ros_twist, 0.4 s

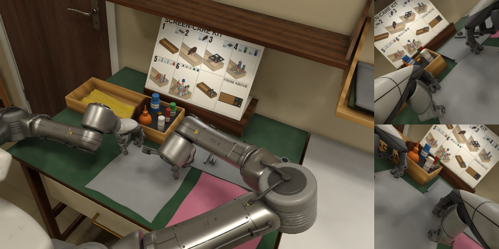R 574 -201 16, 1 0 -100, 100 6 1, 40, tips 14 23 134, 26 78 136, 7 78 135, -11 43 71. L 591 -10 17, 3 -1 -100, -97 23 -3, 40, tips 14 -23 134, 25 -79 136, 7 -78 135, -11 -43 71. Base. Camera -63 -428 800, 72 24 -65, 39 -92 9

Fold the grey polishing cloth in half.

right_twist: {linear: {x: 0.000, y: 0.000, z: -0.002}, angular: {x: 0.00, y: 0.00, z: 0.00}}
right_gripper: {position: 0.036}
right_thumb: {thumb_x: 0.000, thumb_y: 0.004, thumb_z: 0.000}
right_index: {index_x: 0.000, index_y: -0.004, index_z: 0.000}
right_middle: {middle_x: 0.000, middle_y: -0.005, middle_z: 0.000}
right_ring: {ring_x: 0.000, ring_y: 0.000, ring_z: 0.000}
left_twist: {linear: {x: 0.000, y: 0.000, z: 0.000}, angular: {x: 0.00, y: 0.00, z: 0.00}}
left_gripper: {position: 0.031}
left_thumb: {thumb_x: 0.001, thumb_y: -0.019, thumb_z: -0.003}
left_index: {index_x: 0.000, index_y: 0.010, index_z: -0.002}
left_middle: {middle_x: 0.000, middle_y: 0.008, middle_z: -0.002}
left_ring: {ring_x: 0.001, ring_y: 0.000, ring_z: -0.005}
cmd_vel: {linear: {x: 0.000, y: 0.000}, angular: {z: 0.000}}
